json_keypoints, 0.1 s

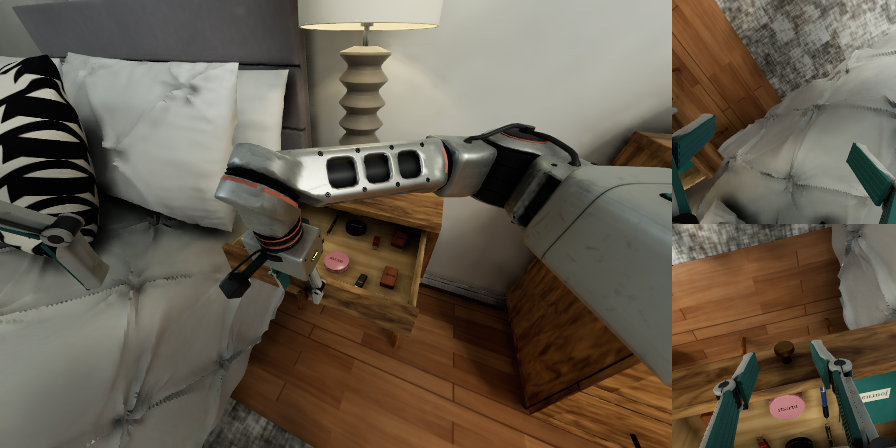R 643 -71 71, 17 -11 -98, 71 70 5, 63. L 582 208 269, 0 0 -100, 0 100 0, 144. Camera 365 -33 452, 72 -30 -62, -38 -92 0
{"right": {"points": [622.8, -57.9, 188.8, 613.9, -100.0, 69.3, 672.8, -41.3, 73.3]}, "left": {"points": [582.4, 207.5, 389.3, 582.3, 289.6, 269.4, 582.5, 125.6, 269.2]}}

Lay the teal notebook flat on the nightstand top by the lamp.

{"right": {"points": [666.5, -65.2, 227.8, 637.7, -113.8, 106.7, 722.3, -32.2, 110.9]}, "left": {"points": [582.4, 207.6, 389.1, 582.2, 289.7, 269.2, 582.5, 125.7, 269.1]}}
